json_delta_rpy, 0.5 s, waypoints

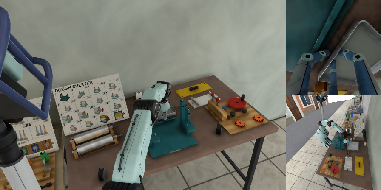R 609 -367 19, 17 1 -99, 98 5 17, 25, tips 0 -21 147, 18 10 147, -18 10 146. Base. Camera -455 -5 978, 80 -19 -57, -30 -95 -10

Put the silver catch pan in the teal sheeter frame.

{"arm": {"position": {"x": 0.0, "y": -0.2, "z": 0.2}, "rotation": {"roll": 0.2, "pitch": 0.1, "yaw": 0.5}, "grip": 0.02, "thumb": {"thumb_x": 0.0, "thumb_y": 37.7, "thumb_z": -19.0}, "index": {"index_x": -25.1, "index_y": -15.6, "index_z": -14.9}, "middle": {"middle_x": 24.8, "middle_y": -14.5, "middle_z": -14.6}}, "base": {"forward": 0.1, "left": 0.1, "turn_left": 0.0}}
